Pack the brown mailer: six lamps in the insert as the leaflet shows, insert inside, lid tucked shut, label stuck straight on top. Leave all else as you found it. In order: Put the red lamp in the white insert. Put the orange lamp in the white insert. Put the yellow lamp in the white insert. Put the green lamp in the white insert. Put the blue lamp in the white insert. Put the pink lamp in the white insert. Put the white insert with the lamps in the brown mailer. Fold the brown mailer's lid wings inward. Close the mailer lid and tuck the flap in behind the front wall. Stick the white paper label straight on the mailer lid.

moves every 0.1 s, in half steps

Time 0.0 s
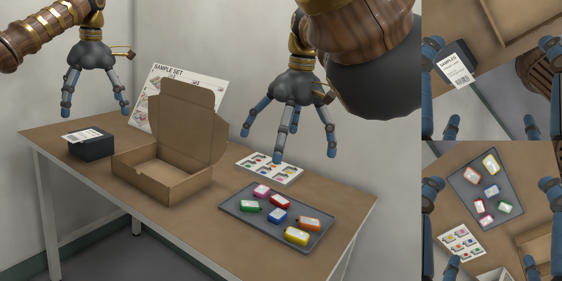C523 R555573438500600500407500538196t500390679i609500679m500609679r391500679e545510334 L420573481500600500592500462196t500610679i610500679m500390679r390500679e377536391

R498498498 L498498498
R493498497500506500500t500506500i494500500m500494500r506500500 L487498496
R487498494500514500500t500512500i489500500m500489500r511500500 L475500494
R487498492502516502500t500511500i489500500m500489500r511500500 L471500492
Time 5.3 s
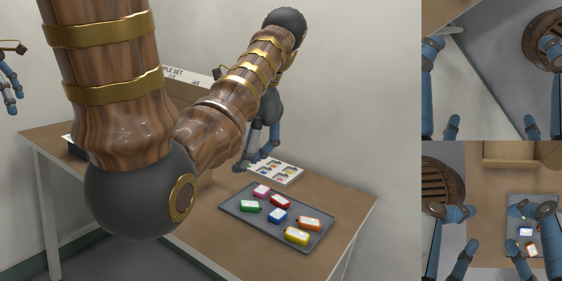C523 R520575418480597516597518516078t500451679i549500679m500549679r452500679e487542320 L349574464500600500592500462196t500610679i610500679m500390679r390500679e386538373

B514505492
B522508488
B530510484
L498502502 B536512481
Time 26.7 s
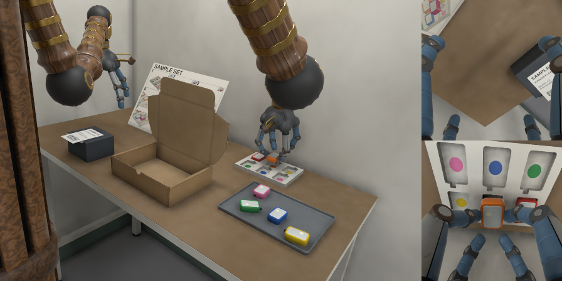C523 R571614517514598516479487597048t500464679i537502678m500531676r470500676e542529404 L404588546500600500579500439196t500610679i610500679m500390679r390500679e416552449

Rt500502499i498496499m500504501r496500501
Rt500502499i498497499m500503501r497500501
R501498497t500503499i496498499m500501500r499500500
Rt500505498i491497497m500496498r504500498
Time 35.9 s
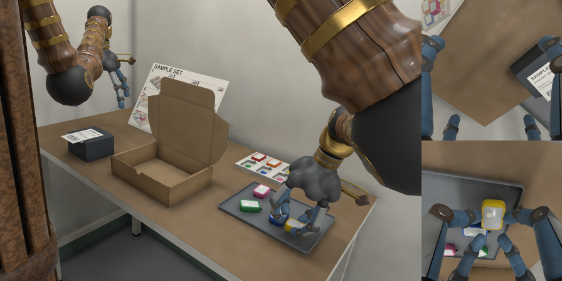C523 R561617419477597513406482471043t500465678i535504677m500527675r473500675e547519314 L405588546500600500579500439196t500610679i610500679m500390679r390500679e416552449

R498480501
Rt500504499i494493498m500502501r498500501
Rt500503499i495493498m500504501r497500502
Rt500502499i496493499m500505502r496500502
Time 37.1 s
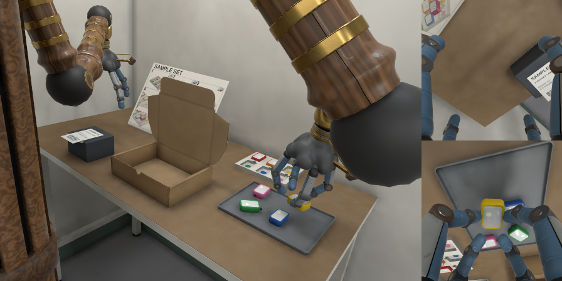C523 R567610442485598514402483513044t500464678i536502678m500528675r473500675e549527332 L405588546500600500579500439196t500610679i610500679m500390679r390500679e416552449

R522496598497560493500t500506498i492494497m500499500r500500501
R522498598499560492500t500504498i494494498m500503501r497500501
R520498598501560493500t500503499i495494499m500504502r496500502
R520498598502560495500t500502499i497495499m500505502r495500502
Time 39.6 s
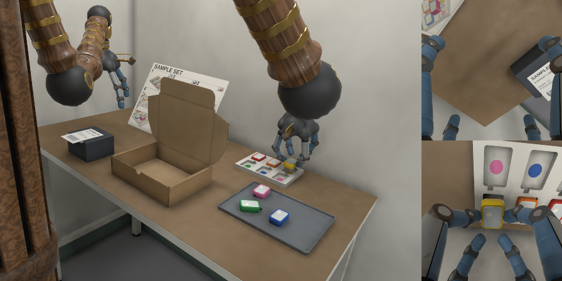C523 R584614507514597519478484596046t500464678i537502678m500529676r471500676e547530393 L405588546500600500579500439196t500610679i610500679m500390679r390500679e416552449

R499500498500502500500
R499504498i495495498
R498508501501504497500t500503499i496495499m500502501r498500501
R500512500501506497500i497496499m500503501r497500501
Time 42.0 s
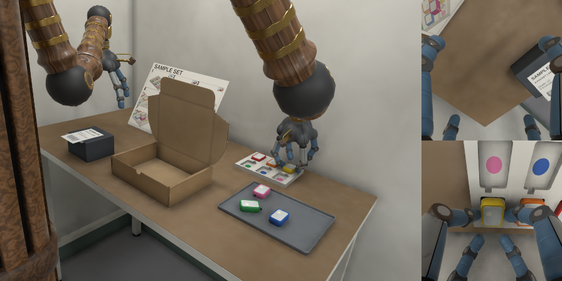C523 R585620508515597520483483597052t500462679i539502679m500533677r467500677e545530396 L405588546500600500579500439196t500610679i610500679m500390679r390500679e416552449

R500494500t500492500i508498500m500509501r491500501
R497488499t500494500i506498500m500509502r490500502
R497480497i503499500
R493472490499496498500t500497500i503499500m500507501r493500501
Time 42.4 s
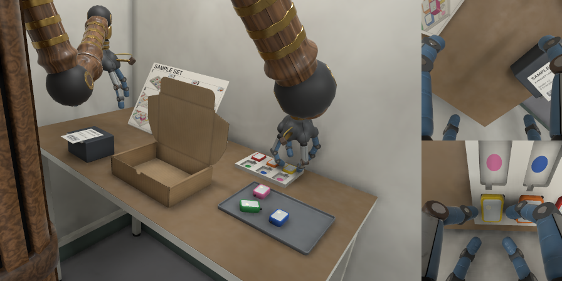C523 R585617508516597520483483597068t500455679i545500679m500542679r457500678e546530395 L405588546500600500579500439196t500610679i610500679m500390679r390500679e416552449

R487466480497488497500t500496500i503500500m500506500r494500500
R478468466493476494500t500497500m500505500r495500500e511502466
R470480452489460490500i502500500
R466490443486450489500
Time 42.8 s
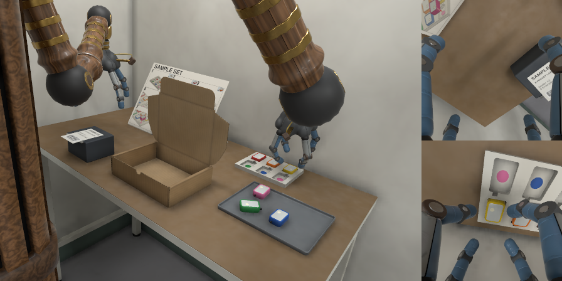C523 R581611501517597518464489593077t500451679i548500679m500548679r452500679e547532387 L405588546500600500579500439196t500610679i610500679m500390679r390500679e416552449

R464496444484446489500
R464500444483444490500
R464500444482442488500e520490461
R464500444483442490500e525484463
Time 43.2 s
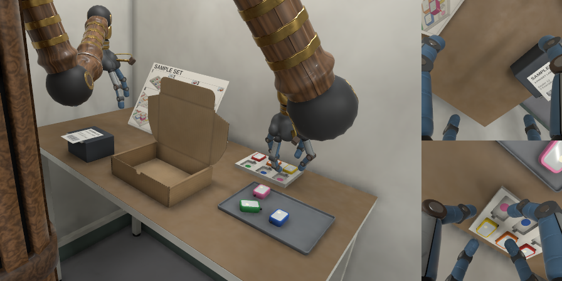C523 R573611489519597515429503570078t500451679i549500679m500548679r451500679e549533375 L405588546500600500579500439196t500610679i610500679m500390679r390500679e416552449

R466500443481444491500
R466500443481444491500
R466500443481444491500
R466500443480444494500
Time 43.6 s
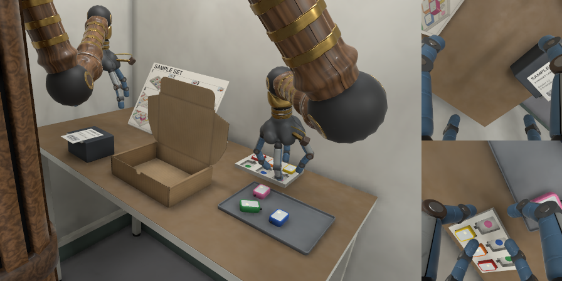C523 R566611477522597511407517532078t500451679i549500679m500548679r451500679e554529365 L405588546500600500579500439196t500610679i610500679m500390679r390500679e416552449

R464498444480444494500
R464498444480442494500
R466500443478442495500
R466500443479444496500
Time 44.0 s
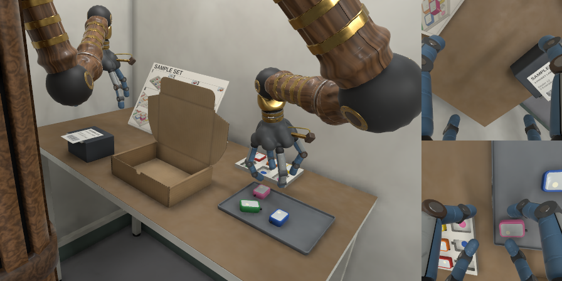C523 R560611466523597508403524493078t500451679i549500679m500548679r451500679e562521359 L405588546500600500579500439196t500610679i610500679m500390679r390500679e416552449

R464500444479444496500
R464498444479444496500
R464498444479446496500
R465500446481452497500
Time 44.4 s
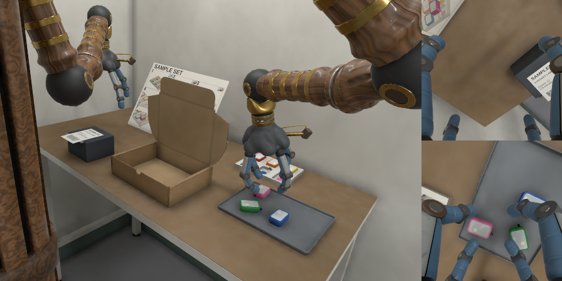C523 R551611452526597503419523445078t500451679i549500679m500548679r451500679e570510358 L405588546500600500579500439196t500610679i610500679m500390679r390500679e416552449

R466500449487462499500
R471498456489476500500
R481498467494490501500
R488500483
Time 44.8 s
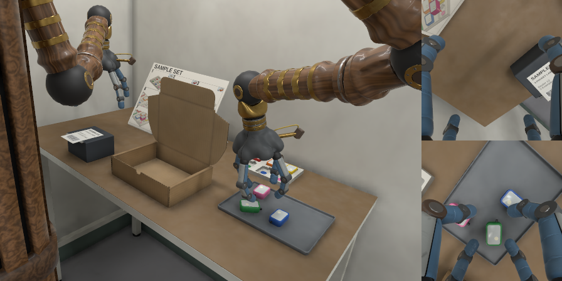C523 R546611442526597501432519429078t500451679i549500679m500548679r451500679e573505356 L405588546500600500579500439196t500610679i610500679m500390679r390500679e416552449

R493500494
hold
hold
hold
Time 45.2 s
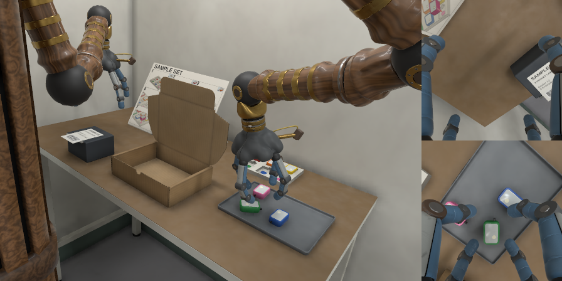C523 R545611442526597500432518429078t500451679i549500679m500548679r451500679e573505356 L405588546500600500579500439196t500610679i610500679m500390679r390500679e416552449

hold
R497506499
R496516500
R496526500
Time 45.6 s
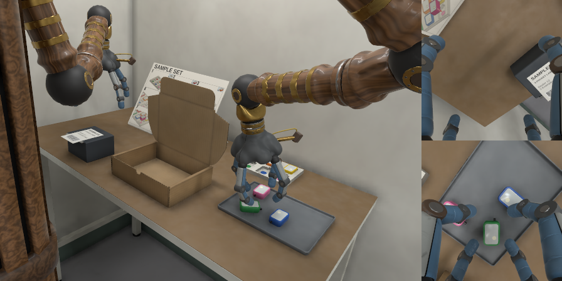C523 R545614442526597500432518429078t500451679i549500679m500548679r451500679e573506356 L405588546500600500579500439196t500610679i610500679m500390679r390500679e416552449

R496532500
R496530500
R497524499
R497516499e492512501
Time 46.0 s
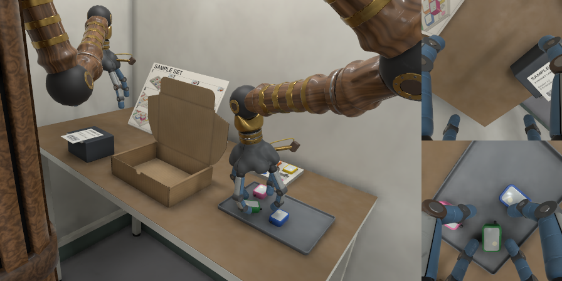C523 R545620442526597500432518429078t500451679i549500679m500548679r451500679e571509358 L405588546500600500579500439196t500610679i610500679m500390679r390500679e416552449

R497510499e494510501
R498504501e497504503
Re499502503
hold
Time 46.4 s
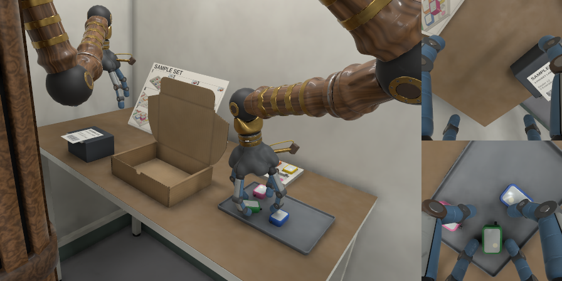C523 R545621442526597500432518429078t500451679i549500679m500548679r451500679e570510358 L405588546500600500579500439196t500610679i610500679m500390679r390500679e416552449

R499498498t500502500i497500500m500497500r502500500
R499498498t500508500i491500500m500492500r508500500
Rt500511500i488500500m500489500r511500500
Rt500502499i496500499m500497499r503500499
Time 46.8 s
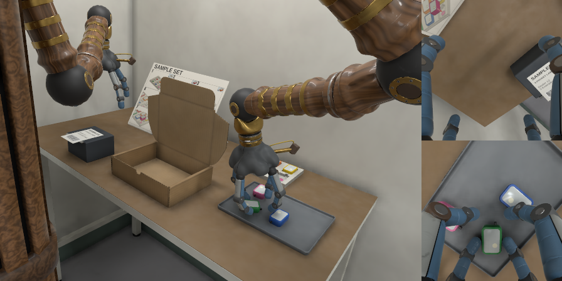C523 R545621442526597500432518429061t500460679i540500679m500540679r459500679e570510357 L405588546500600500579500439196t500610679i610500679m500390679r390500679e416552449

Rt500505498i491500497m500492497r508500497
Rt500503500i497500500m500497500r504500500
Rt500502500i497500500m500498500r502500500
Rt500502500i496500499m499495499r505501499
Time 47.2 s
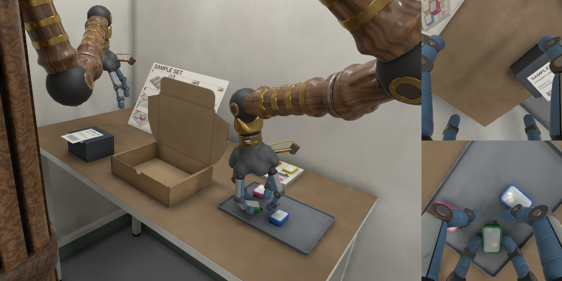C523 R545621442526597500432518429057t500462678i536500678m501538678r461499678e570510357 L405588546500600500579500439196t500610679i610500679m500390679r390500679e416552449

Rt500505498i491500496m499490496r509501496
Rt500505498
Rt500505499i493500498m499490497r509501497
hold
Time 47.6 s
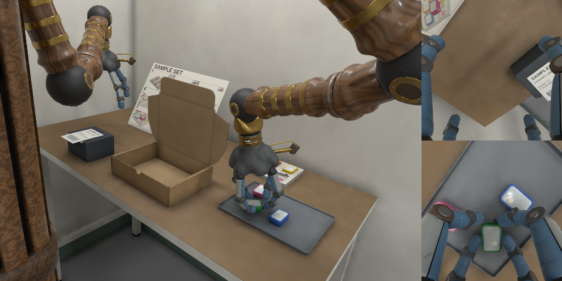C523 R545621442526597500432518429047t500467676i528500675m503534677r465497676e570510357 L405588546500600500579500439196t500610679i610500679m500390679r390500679e416552449

Rm497493498
Rt500495502i510500504m496504502r497504502
R497496499m495505503r497505503
R497484499m494505502r497506502
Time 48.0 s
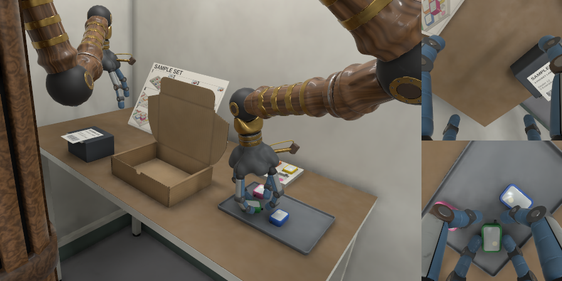C523 R545621442526597500432518429054t500464678i534500678m501538679r462499679e570510357 L405588546500600500579500439196t500610679i610500679m500390679r390500679e416552449

R497472499t500498501m496502501r499504501
R499468498m497500500r501503500
R498470501r502502500
R498482501m498497499
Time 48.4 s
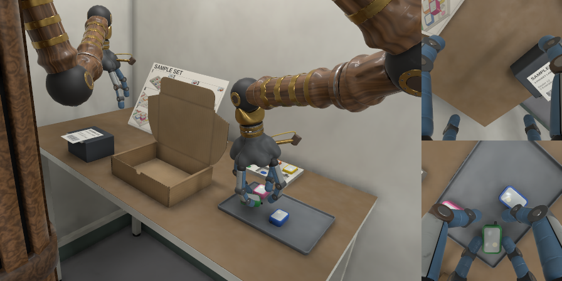C523 R545615442526597501432518429058t500463679i536500679m499540680r460501680e572507357 L405588546500600500579500439196t500610679i610500679m500390679r390500679e416552449

R497492499m499497499r504501499
Rm499496499
hold
Rm499495498r504500498
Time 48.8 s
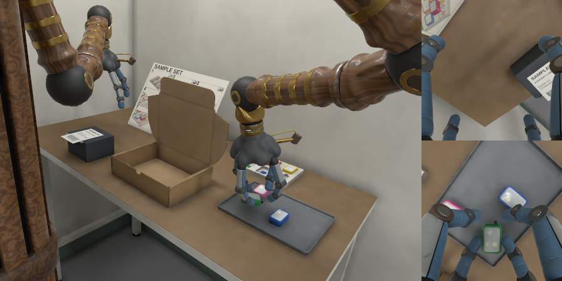C523 R545614442526597500432518429057t500463679i536500679m499539680r461501680e572507357 L405588546500600500579500439196t500610679i610500679m500390679r390500679e416552449

Rm499495498r505500498
R502498504500498500500m499495498
R507494516500494500500
R516488537500486500500m499495498r504502498
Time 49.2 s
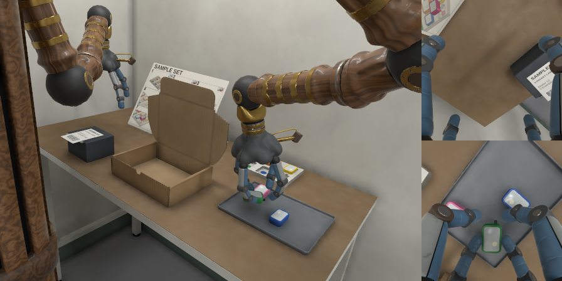C523 R546614443526597501434518427055t500463679i536500679m500538679r462499679e573506358 L405588546500600500579500439196t500610679i610500679m500390679r390500679e416552449

R526482563500476500500e515478548
R529482584501468502500m498495499r504503498e517472563
R523486595501462502500r504503499e516470574
R513490602500458500500m497496499e510472581
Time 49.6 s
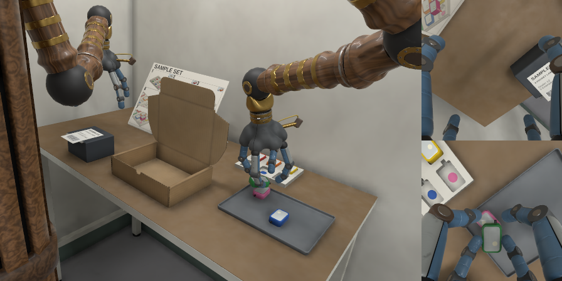C523 R552611464524597507456517412055t500463679i536500679m501537679r463499679e577500371 L405588546500600500579500439196t500610679i610500679m500390679r390500679e416552449

R502492602502456499500
R496494603502456499500
R492496604504456498500m496496498
R490498605504456498500r505504498
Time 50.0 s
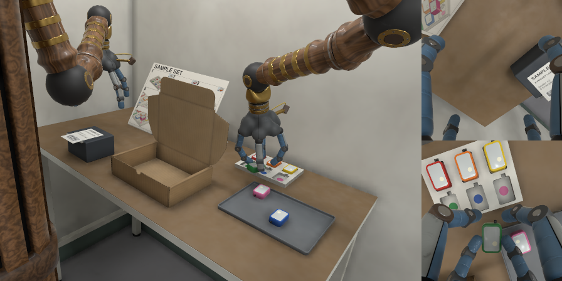C523 R551610488521597515488518402054t500463679i536500679m501537679r463499679e576495391 L405588546500600500579500439196t500610679i610500679m500390679r390500679e416552449

R488502602503458497500
R489506597505462496500m496496499
R489508584505470496500
R492510565504480498500r505504499
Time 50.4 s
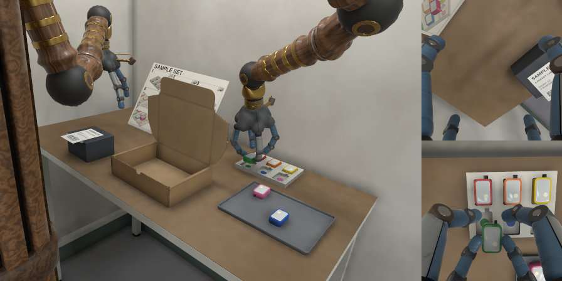C523 R548612509518596521514519403055t500463679i536500679m501538679r463499679e571492408 L405588546500600500579500439196t500610679i610500679m500390679r390500679e416552449

R496508541504490498500
R497504519502496499500m496495498
R498500505r505504498
hold
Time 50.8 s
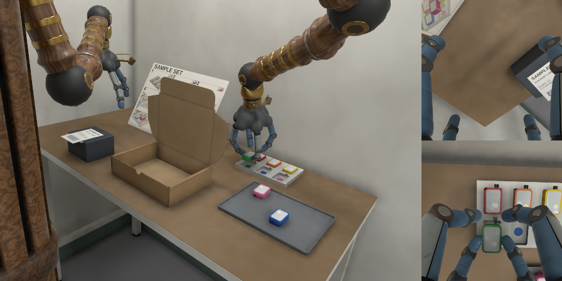C523 R548613513518596522517519403055t500463679i536500679m500537679r463500679e568492413 L404588546500600500579500439196t500610679i610500679m500390679r390500679e416552449

Rm496494498r505505498
hold
R499500498
R498504496502500499500m495494498
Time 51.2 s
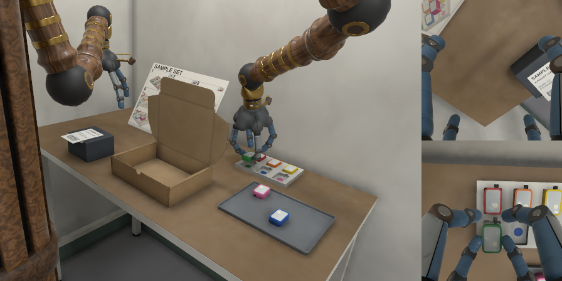C523 R548614513518596523517520403055t500463679i536500679m500537679r463500679e568493413 L404588546500600500579500439196t500610679i610500679m500390679r390500679e416552449

R498508496r506504497
R498514496503500501500
R498516496
R498512496503502501500
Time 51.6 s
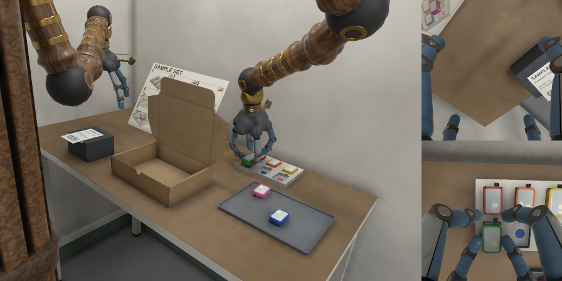C523 R548617513518595524517521404055t500463679i536500679m500537679r463500679e567495412 L404588546500600500579500439196t500610679i610500679m500390679r390500679e416552449

R498508496
R498508496502500499500m495493498
R499508498
R499506498
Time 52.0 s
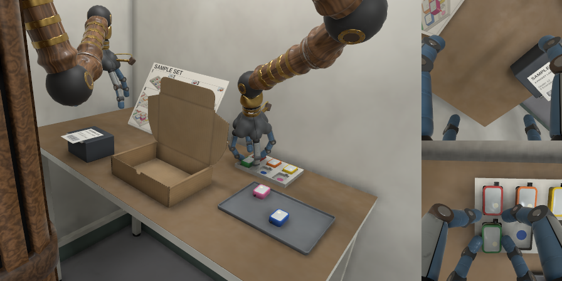C523 R548619513518595525516522404055t500463679i536500679m500537679r463500679e567496412 L404588546500600500579500439196t500610679i610500679m500390679r390500679e416552449

R499504498m495493497
hold
hold
Rr507505498
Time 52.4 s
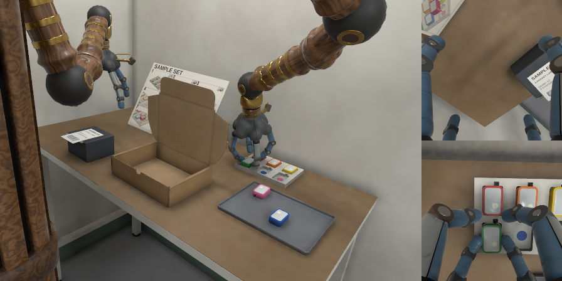C523 R548619513518595525516522404054t500463679i536500679m500537679r462500679e566497412 L404588546500600500579500439196t500610679i610500679m500390679r390500679e416552449

Rt500498500i503500500m495496497r505505498
R500498500
Rm495497498r504505498
R501498502t500498500i503500500m495498498r502505498
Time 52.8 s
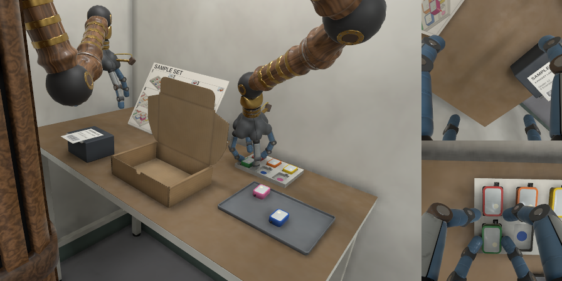C523 R548620513518595525516522404058t500461679i539500679m499538678r462501679e566497412 L404588546500600500579500439196t500610679i610500679m500390679r390500679e416552449

R501498502m495498499
R503496501t500497500i503500500m496501499r500504499
R503496501t500498500r500503499
R501496502t500496500i504500500m498503499r497502499
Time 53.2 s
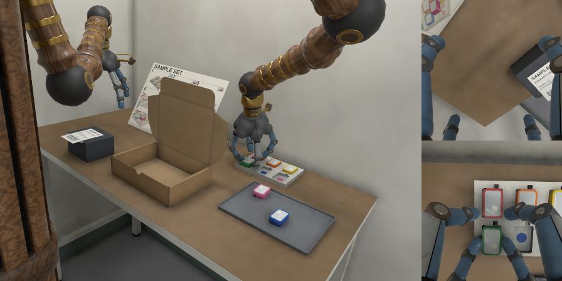C523 R549619514518595525516522404064t500458679i542500679m497541678r459503678e566496413 L404588546500600500579500439196t500610679i610500679m500390679r390500679e416552449

R500494500m499503500
R499486498r497500500
R500478496t500498500i502500500m500503500r497500500
R502470484t500496500i504500500m502505501r494498501
